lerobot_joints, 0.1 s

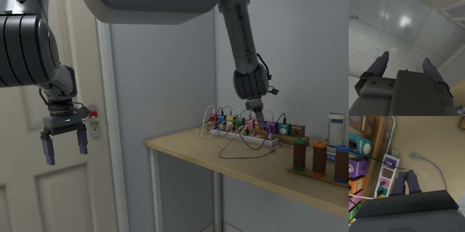R joints -11 5 44 98 -22 -95 -69, 241 -560 113, -17 -16 -97, -74 68 1, 15. L joints -49 5 -7 134 16 -85 23, 160 241 143, 0 0 -100, 50 -87 0, 94. Torso joints 667. Base. Camera -629 213 375, 91 -37 -18, -39 -92 -6
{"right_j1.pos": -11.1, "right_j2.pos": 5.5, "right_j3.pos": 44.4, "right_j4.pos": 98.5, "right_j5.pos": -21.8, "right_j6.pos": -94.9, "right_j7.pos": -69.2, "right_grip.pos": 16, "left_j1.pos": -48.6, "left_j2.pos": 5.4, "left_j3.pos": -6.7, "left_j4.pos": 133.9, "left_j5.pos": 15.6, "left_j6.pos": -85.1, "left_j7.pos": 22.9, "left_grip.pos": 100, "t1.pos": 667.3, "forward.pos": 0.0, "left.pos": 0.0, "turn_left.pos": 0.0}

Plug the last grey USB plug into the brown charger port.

{"right_j1.pos": -4.7, "right_j2.pos": 0.3, "right_j3.pos": 54.4, "right_j4.pos": 98.4, "right_j5.pos": -20.1, "right_j6.pos": -95.2, "right_j7.pos": -71.6, "right_grip.pos": 0, "left_j1.pos": -48.6, "left_j2.pos": 5.3, "left_j3.pos": -6.6, "left_j4.pos": 133.9, "left_j5.pos": 15.6, "left_j6.pos": -85.2, "left_j7.pos": 22.8, "left_grip.pos": 100, "t1.pos": 667.3, "forward.pos": 0.2, "left.pos": 0.0, "turn_left.pos": 0.0}
